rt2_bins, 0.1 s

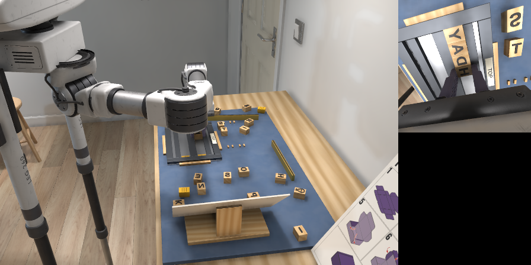R 532 232 41, 1 0 -100, 96 29 0, 29. Base. Camera 744 -839 677, -16 85 -50, 98 18 -3

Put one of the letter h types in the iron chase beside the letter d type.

0 128 127 127 128 128 128 153 128 128 128
